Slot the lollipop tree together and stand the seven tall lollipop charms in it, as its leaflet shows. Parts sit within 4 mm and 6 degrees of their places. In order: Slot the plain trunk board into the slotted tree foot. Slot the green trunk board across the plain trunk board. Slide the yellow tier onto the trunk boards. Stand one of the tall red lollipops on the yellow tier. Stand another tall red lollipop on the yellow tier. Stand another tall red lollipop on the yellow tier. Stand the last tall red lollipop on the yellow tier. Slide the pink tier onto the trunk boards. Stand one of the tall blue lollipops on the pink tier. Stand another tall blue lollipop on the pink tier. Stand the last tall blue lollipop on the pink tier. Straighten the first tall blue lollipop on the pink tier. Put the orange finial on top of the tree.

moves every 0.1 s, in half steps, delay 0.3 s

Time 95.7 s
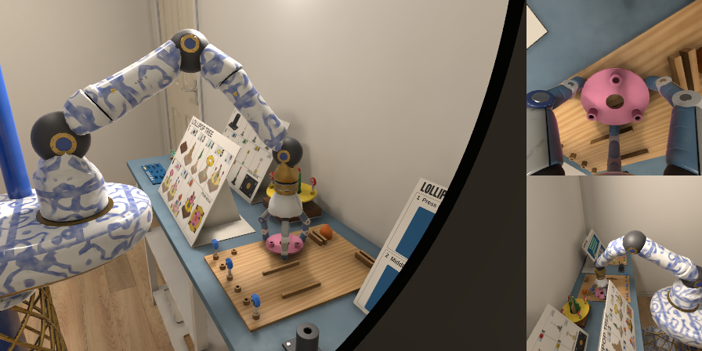C521 R512630459500600500585500447097t500444647i549528647m450528647e456510471

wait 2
R500484500i486492499
R499466502
R502452512500502500500
R506440524
R510424547500502500500
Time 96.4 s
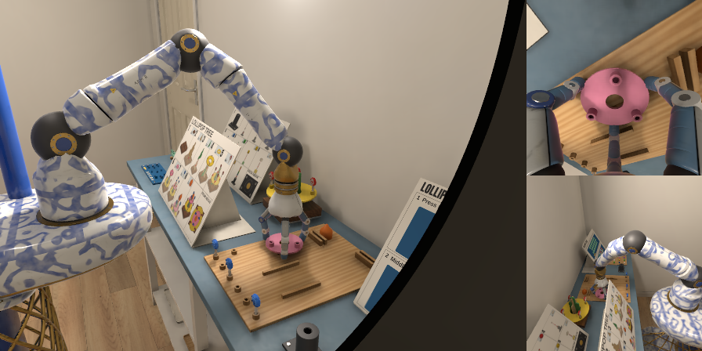C521 R513629459500600500585500447095t500446647i548528647m451528647e456509471

R512410567500504500500
R514406579
R515406588499504502500
R516410590499504502500
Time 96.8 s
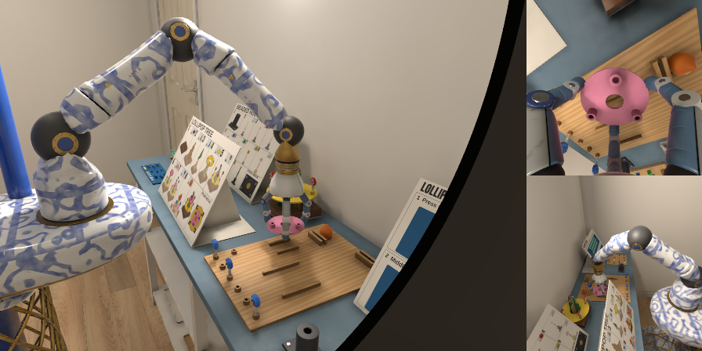C521 R514616465500600500584500446095t500446647i548528647m451528647e450503473

R517412593500504500500
R516424601500504500500
R516440607500504500500
R515472605500504500500
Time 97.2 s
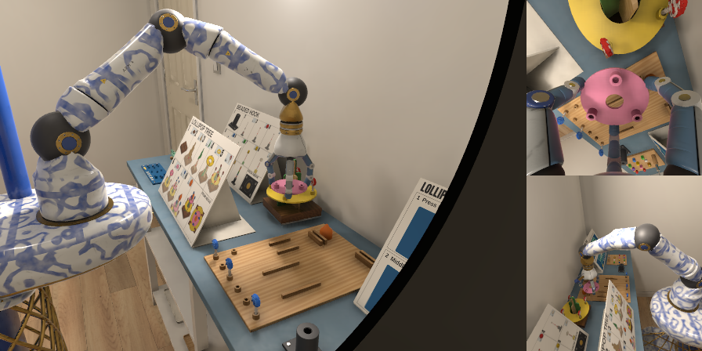C521 R517596483500600500582500443095t500446647i548528647m451528647e443500478

R513502593502504501500
R508520561
R504524527
R501516509
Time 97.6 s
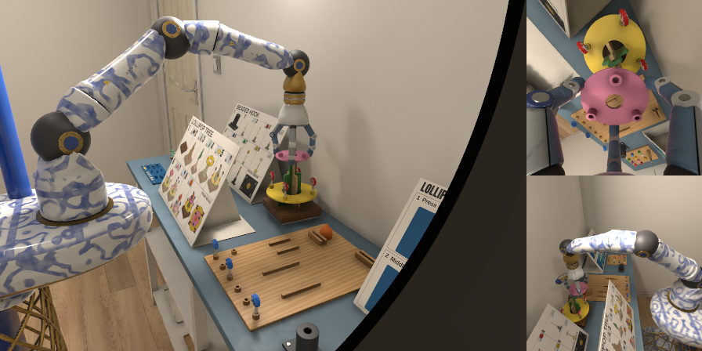C521 R519583503500600500581500441095t500446647i548528647m451528647e443505484

hold
R502502501
hold
hold
